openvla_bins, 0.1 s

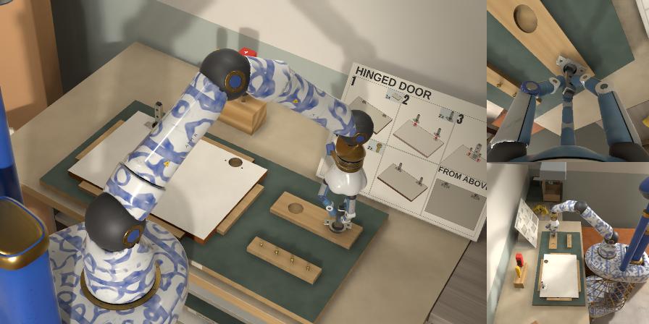R 218 113 1834, -5 73 68, 98 18 -12, 13, tips 0 -13 147, 13 7 147, -13 7 147. Base. Camera 1411, 4 -73 -68

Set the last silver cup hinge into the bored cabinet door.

128 128 128 128 128 128 0 128 128 128 128 128 128 128 128 128 128 128 128
